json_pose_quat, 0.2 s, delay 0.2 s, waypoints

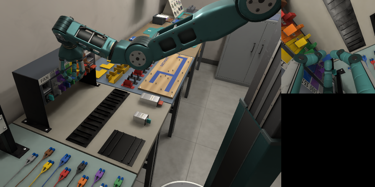R 609 -229 205, 4 -1 -100, -7 100 -2, 12, tips 0 -14 153, 12 7 152, -14 8 153. Base. Camera 395 551 684, -8 -81 -58, -100 4 7
{"arm": {"position": [0.609, -0.229, 0.205], "rotation": [0.018, -0.035, 0.999, -0.008], "gripper": 0.012, "thumb": [0.000, -0.014, 0.153], "index": [0.012, 0.007, 0.152], "middle": [-0.014, 0.008, 0.153]}, "base": [0.000, 0.000, 0.000]}

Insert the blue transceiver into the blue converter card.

{"arm": {"position": [0.609, -0.229, 0.204], "rotation": [0.019, -0.035, 0.999, -0.008], "gripper": 0.020, "thumb": [0.000, -0.018, 0.153], "index": [0.015, 0.008, 0.152], "middle": [-0.016, 0.009, 0.154]}}
